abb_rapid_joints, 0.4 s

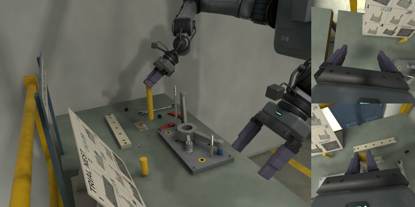R joints 107 60 -118 119 -46 -41 -39, 579 -291 232, 75 -5 -66, -7 -100 0, 23. L joints 107 68 -113 117 -47 -24 -56, 571 317 242, 66 -9 -75, -13 -99 0, 92. Torso joints 491. Camera 919 677 587, -32 -86 -40, -92 38 -6
T_ROB_R: MoveAbsJ [107.0,59.5,-118.5,119.5,-46.0,-40.8,-38.6], vmax, fine, tool0;
T_ROB_R: g_MoveTo 23.0;
T_ROB_L: MoveAbsJ [107.0,68.1,-113.1,116.9,-46.9,-23.6,-56.4], vmax, fine, tool0;
T_ROB_L: g_MoveTo 91.7;
Set_torso [491.2];

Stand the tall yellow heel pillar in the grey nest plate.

T_ROB_R: MoveAbsJ [106.0,52.2,-117.8,128.3,-54.0,-47.6,-24.6], vmax, fine, tool0;
T_ROB_R: g_MoveTo 0.3;
T_ROB_L: MoveAbsJ [107.0,68.1,-113.1,117.0,-46.9,-23.6,-56.3], vmax, fine, tool0;
